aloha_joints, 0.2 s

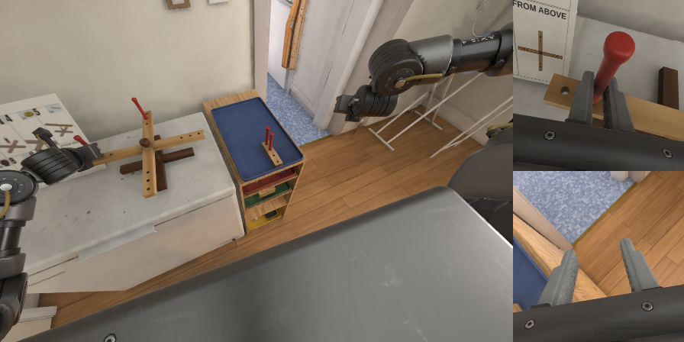R joints 122 62 -132 130 -75 -46 5, 512 -487 1080, 64 -37 -67, -50 -86 0, 46. L joints 32 39 -17 97 -45 -56 -104, 686 398 996, 80 9 -59, 11 -99 0, 12. Torso joints 802. Base. Head -19 57. Camera 117 -23 1484, 52 -18 -84, -32 -95 0
[0.567, 0.680, -0.302, 1.699, -0.779, -0.985, -1.821, 0.11, 2.125, 1.079, -2.309, 2.277, -1.301, -0.794, 0.096, 0.42, 0.802, 0.000, 0.000, 0.000, -0.327, 0.994]

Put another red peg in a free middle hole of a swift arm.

[0.557, 0.683, -0.309, 1.698, -0.754, -0.979, -1.833, 0.00, 2.125, 1.079, -2.309, 2.277, -1.300, -0.794, 0.095, 0.42, 0.802, 0.000, 0.000, 0.000, -0.327, 0.994]
